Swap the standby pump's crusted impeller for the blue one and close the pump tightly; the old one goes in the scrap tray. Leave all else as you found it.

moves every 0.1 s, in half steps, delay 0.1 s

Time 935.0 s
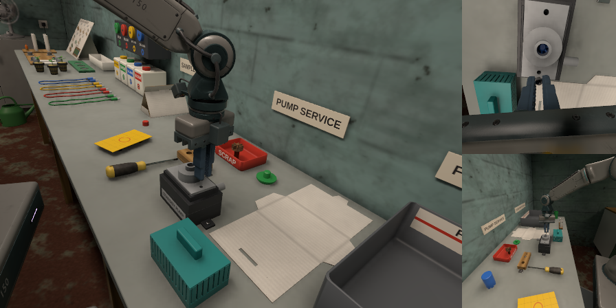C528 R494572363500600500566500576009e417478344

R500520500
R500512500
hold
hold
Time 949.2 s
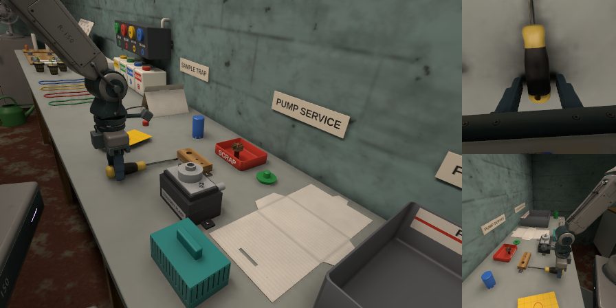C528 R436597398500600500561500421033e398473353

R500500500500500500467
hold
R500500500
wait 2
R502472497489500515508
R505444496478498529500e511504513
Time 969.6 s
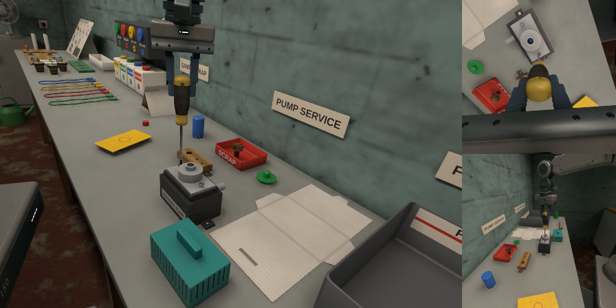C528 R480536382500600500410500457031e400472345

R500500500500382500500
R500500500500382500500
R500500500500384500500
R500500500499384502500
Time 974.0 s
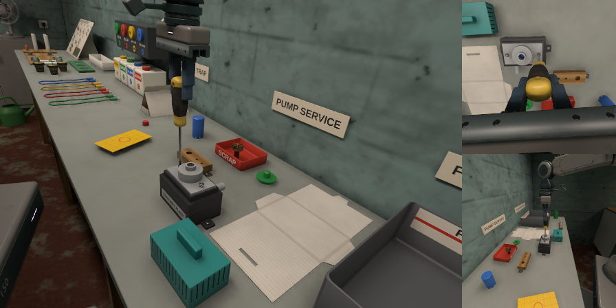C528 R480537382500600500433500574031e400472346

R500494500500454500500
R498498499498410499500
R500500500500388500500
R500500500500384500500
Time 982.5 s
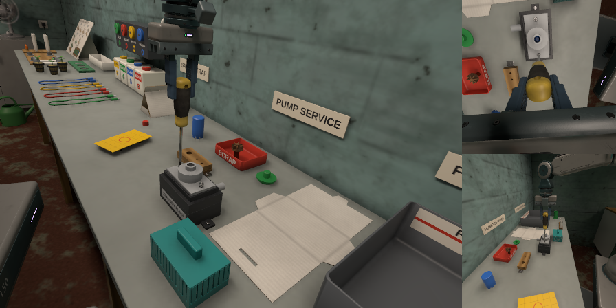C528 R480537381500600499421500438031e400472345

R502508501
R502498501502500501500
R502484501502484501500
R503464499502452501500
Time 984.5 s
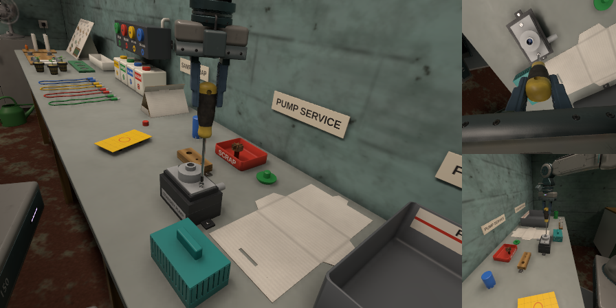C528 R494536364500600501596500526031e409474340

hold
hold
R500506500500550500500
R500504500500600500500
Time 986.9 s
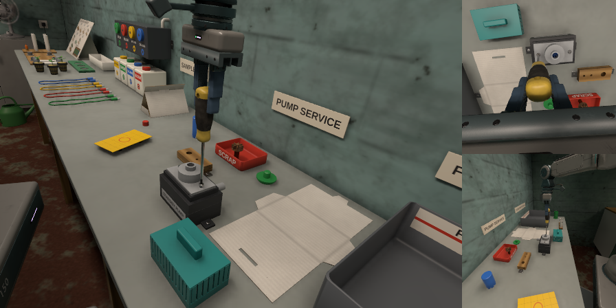C528 R494536364499600500446499584031e408475349

hold
hold
R503500499
R503496499500494500500
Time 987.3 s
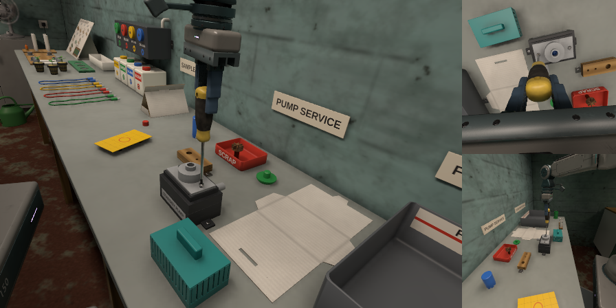C528 R494536364499600500448499586031e408475349

R500494500500454500500
R500494500498410499500
R500498500500388500500
R500500500500384500500
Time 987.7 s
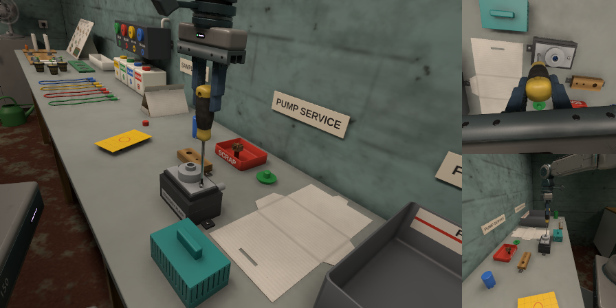C528 R494536364499600499412499547031e408475348

R500498500502384501500
R500498500500384500500
R500500500500382500500
R500500500502382501500
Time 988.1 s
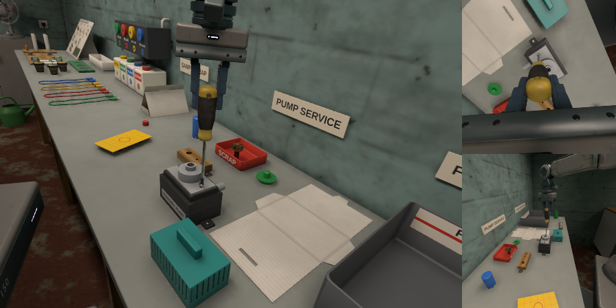C528 R494536364500600498407499464031e408475346

R500500500502384501500
R500500500500384500500
R498498499500384500500
R498498499500384500500
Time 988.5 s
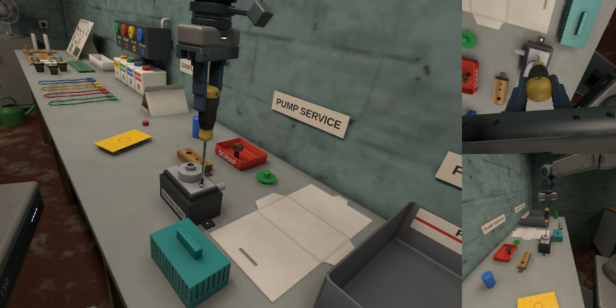C528 R494535364501600499466499406031e408474344

R500500500500384500500
R500500500500382500500
R500500500500382500500
R500500500500384500500
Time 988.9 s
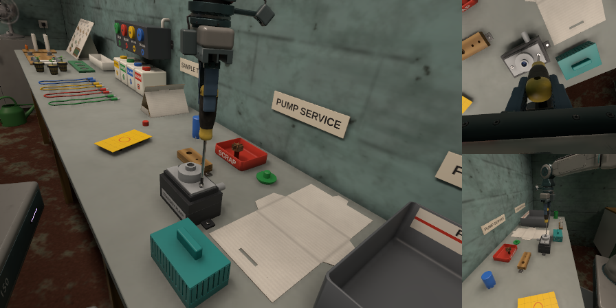C528 R494536364501600500550499413031e408474342

R500500500500384500500
R500500500500384500500
R500498500500384500500
R500498500500384500500
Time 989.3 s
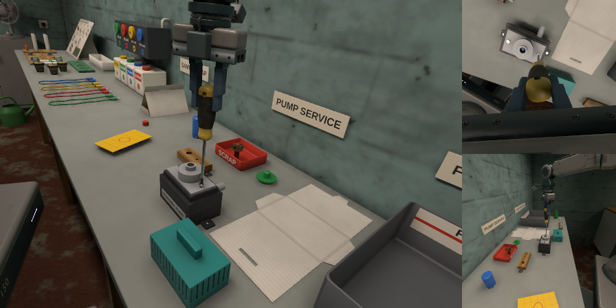C528 R494536364501600500598499480031e409474341

R500500500500384500500
R500502500500390500500
R500504500500430500500
R500508500500482500500
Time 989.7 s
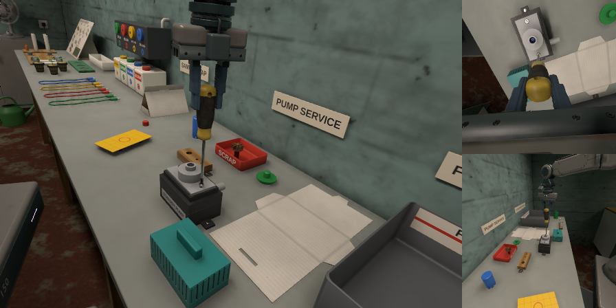C528 R494536364500600501587499550031e409474339

R501506498500544500500
R501504498500590500500
R500504500500612500500
R500504500500618500500
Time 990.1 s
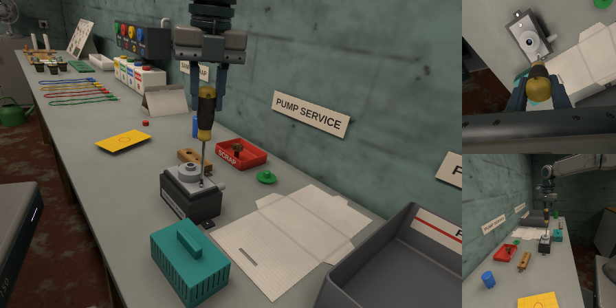C528 R494536364501600501600499500031e409474340

R500504500500620500500
R502504501500620500500
R502504501500618500500
R502504501500618500500
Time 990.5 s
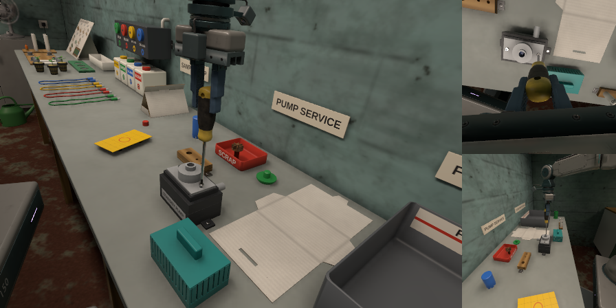C528 R494536364501600500566499425031e408474342

R500504500500620500500
R500504500498620499500
R500504500500618500500
R501504498500618500500e500502516
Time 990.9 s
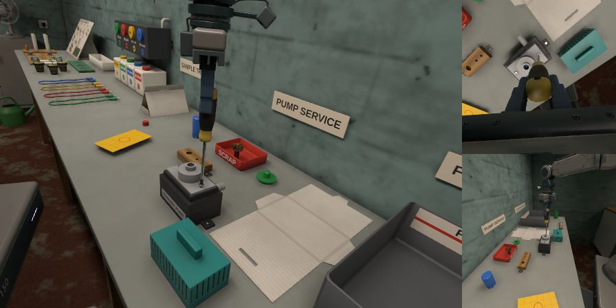C528 R494536364501600499486499401031e408474343

R501504498500620500500
R502504501498620499500
R500504500498618499500
R501504498500618500500
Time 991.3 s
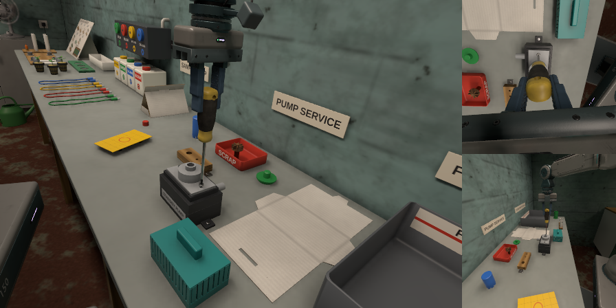C528 R494536364500600499416499446031e408475346

R501504498500620500500
R500504500498620499500
R500504500498618499500
R500504500498618499500
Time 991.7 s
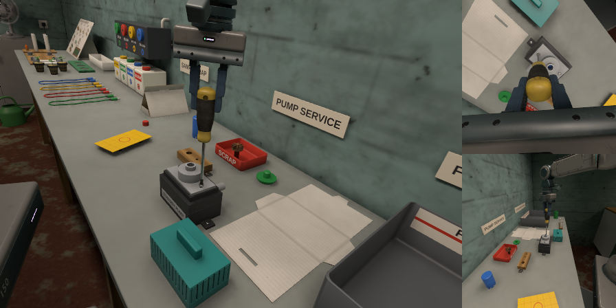C528 R494536364499600500404499528031e408475348

R501504498500620500500
R502504501500612500500
R500504500498572499500
hold
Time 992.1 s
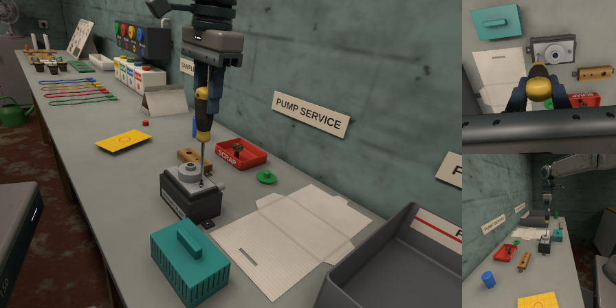C528 R494536364499600500446499584031e408475350

R501504498500506500500
hold
hold
R500498500
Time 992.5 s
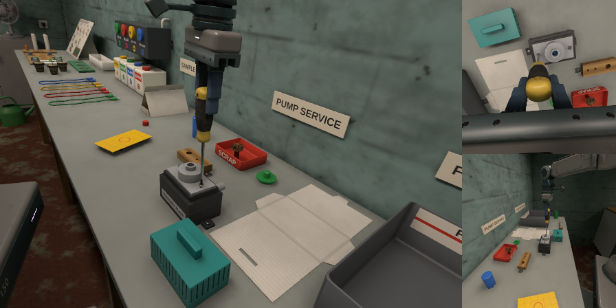C528 R494536364499600501448499586031e408475350

R500494500498494499500
R500494500498454499500
R500496500498410499500
R500500500500388500500
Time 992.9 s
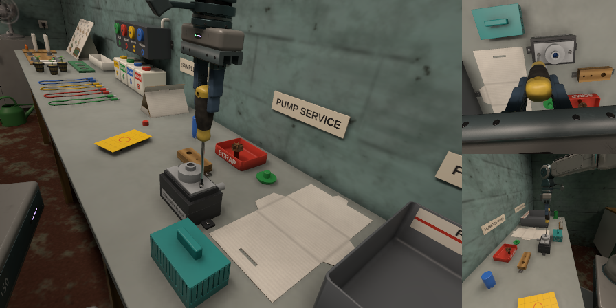C528 R494536364499600499423500564031e408475349

R500500500502384501500
R500498500502384501500
R500498500500384500500
R500500500500382500500
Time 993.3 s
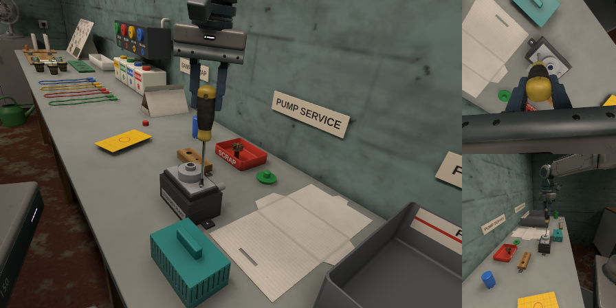C528 R494536364499600499401499484031e408475347

R500500500500382500500
R500500500500384500500
R500498500500384500500
R500500500500384500500
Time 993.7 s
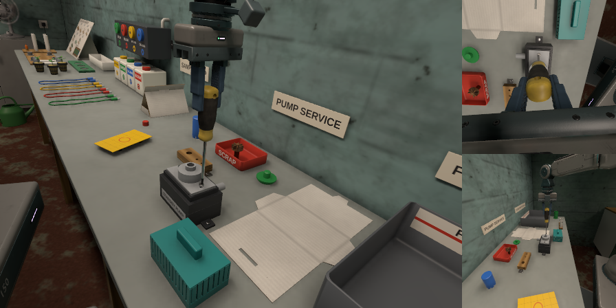C528 R494536364501600499447499415031e408474345

R500500500500384500500
R500500500500384500500
R500500500500384500500
R500500500500382500500
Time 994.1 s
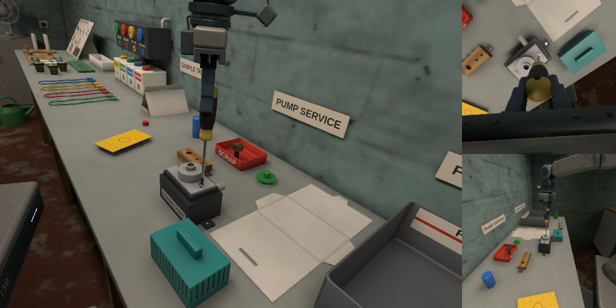C528 R494536364501600500529499404031e408474343

R500498500500382500500
R500498500500384500500
R500500500500384500500
R500500500500384500500
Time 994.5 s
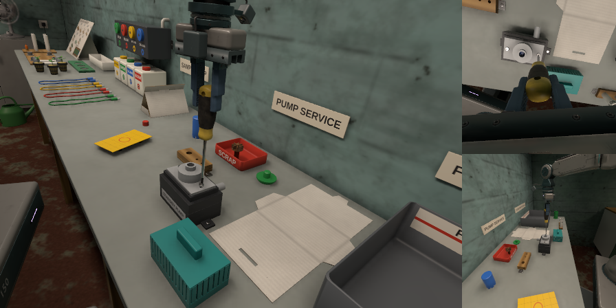C528 R494536364501600501592499460031e408474341

R498500499500384500500
R500498500500384500500
R500500500500390500500
R500504500500430500500
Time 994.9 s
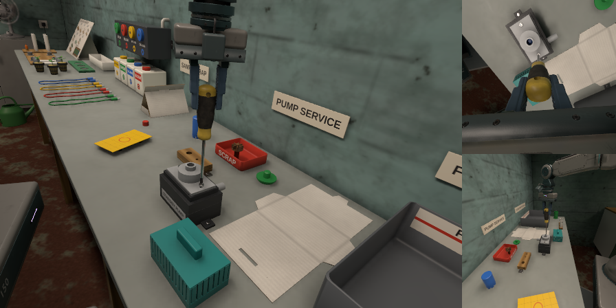C528 R494536364500600501591499541031e409474340

R500508500500482500500
R500506500500544500500
R500504500500590500500
R500504500500612500500
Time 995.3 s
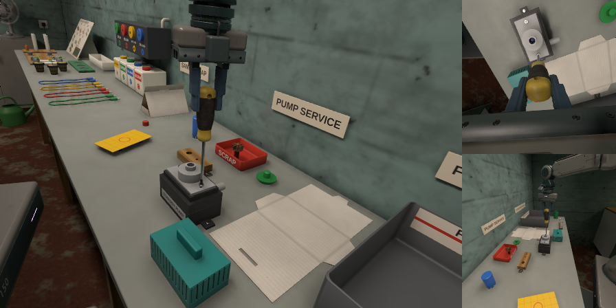C528 R494536364501600501598499521031e409474340

R500504500500618500500
R501504498500620500500
R500504500500620500500
R500504500500618500500
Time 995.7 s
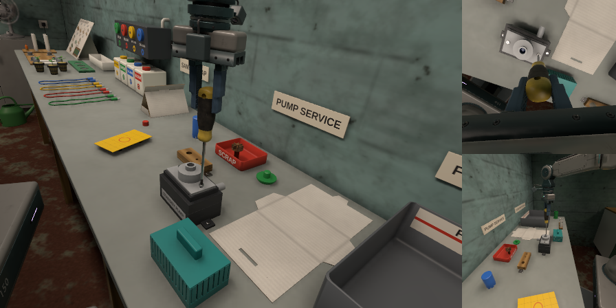C528 R494536364501600500580499440031e408474342

R500504500500618500500
R503504499500620500500
R503504499500620500500
R502504501500618500500
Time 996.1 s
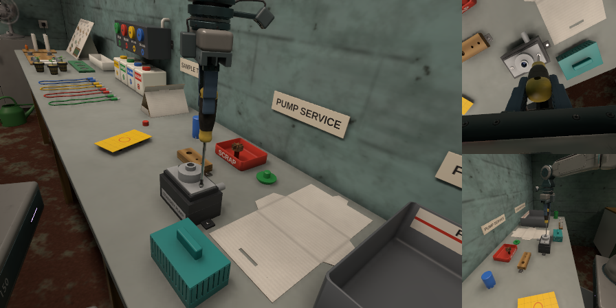C528 R494536364501600499507499400031e408474343

R500504500498618499500
R500504500500618500500
R501504498500620500500
R500504500500620500500
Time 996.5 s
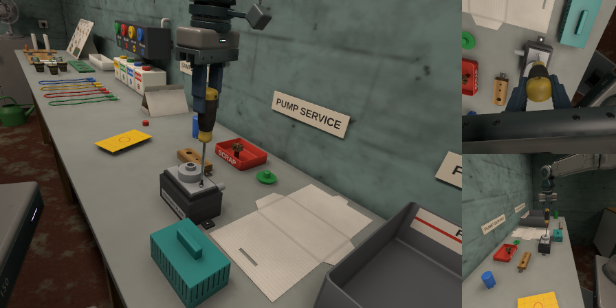C528 R494536364500600499429499429031e408475345

R500504500498618499500
R500504500498618499500
R501504498500620500500
R501504498500620500500
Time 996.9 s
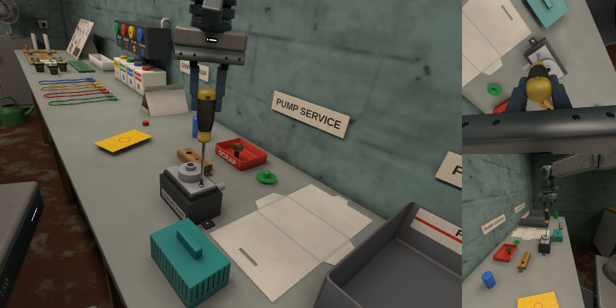C528 R494537364499600500400499507031e408475347

R500504500498618499500e497502517
R502504501498618499500
R502504501498612499500
R501504498500572500500
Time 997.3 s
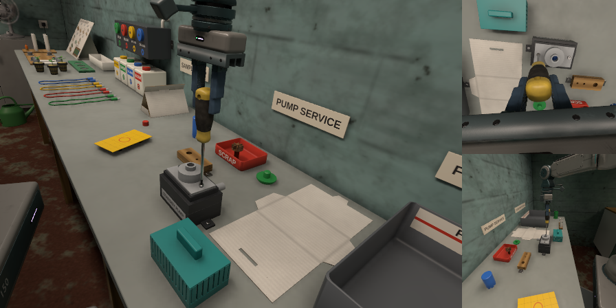C528 R494537364499600500439499579031e408475350

R501504498500528500500
hold
hold
R500498500
R500494500500494500500
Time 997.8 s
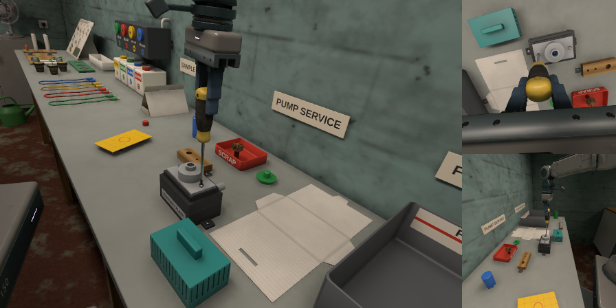C528 R494537364499600501448499586031e408475350

R500494500500454500500
R500496500500410500500
R500500500500388500500
R500500500500384500500
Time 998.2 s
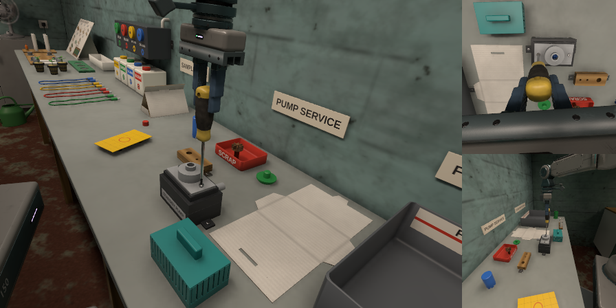C528 R494536364498600500417499556031e408475349

R500500500501384498500
R500498500500384500500
R500498500500384500500
R500500500502384501500
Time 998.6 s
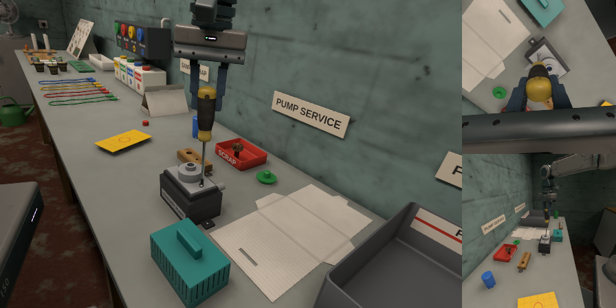C528 R494536364499600499403499474031e408475347

R498500499502382501500
R501500498500382500500
R500500500500384500500
R500500500500384500500
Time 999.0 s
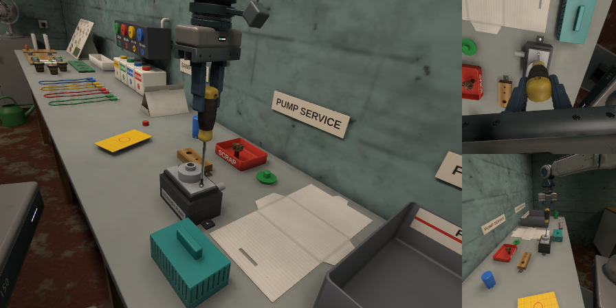C528 R494536364500600499457499410031e408475344

R500498500500384500500
R500498500500384500500
R500500500500384500500
R500500500500384500500
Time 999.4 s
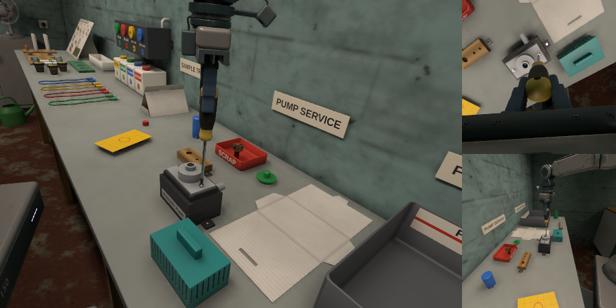C528 R494536364501600499539499408031e408474343

R500500500500382500500
R500500500500382500500
R500500500500384500500
R500498500500384500500
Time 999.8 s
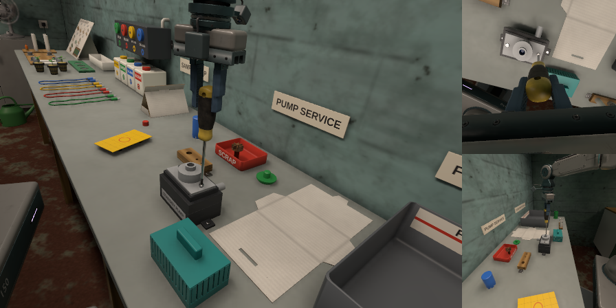C528 R494536364501600500595499470031e409474341

R500498500500384500500
R500500500501392498500
R500504500503430499500
R498508499500480500500
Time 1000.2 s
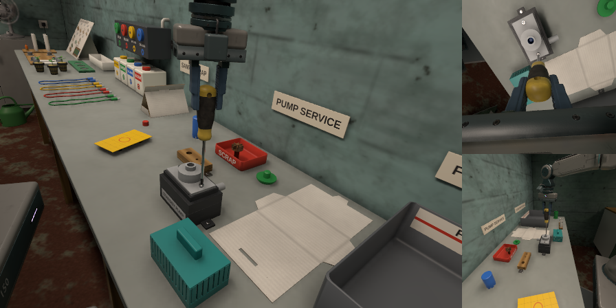C528 R494536364501600501588499547031e409474340

R500506500500544500500
R500504500500592500500
R502504501500614500500
R502504501500618500500
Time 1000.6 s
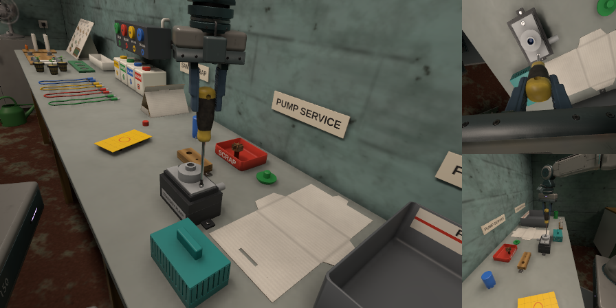C528 R494537364501600501599499510031e409474340

R502504501500618500500
R501504498500618500500
R500504500500618500500
R500504500500620500500
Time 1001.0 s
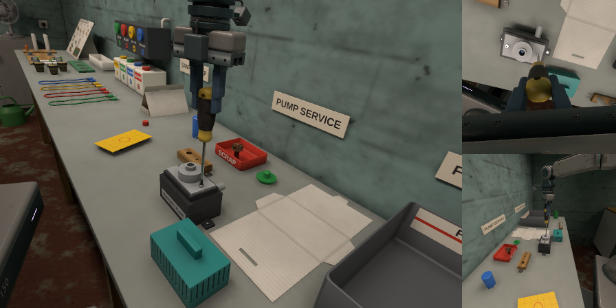C528 R494537364501600500573499432031e408474342

R500504500500620500500
R501504498500618500500
R501504498500618500500
R502504501500620500500
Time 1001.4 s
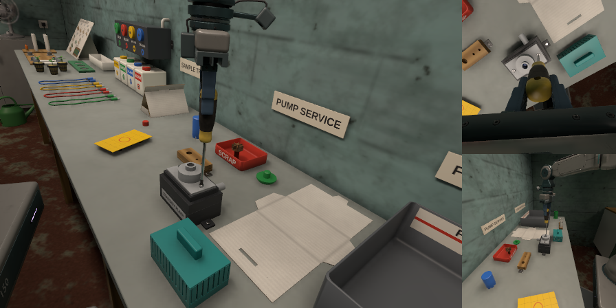C528 R494537364501600499497499400031e408474344

R502504501500620500500
R502504501500618500500
R500504500500618500500
R500504500500618500500
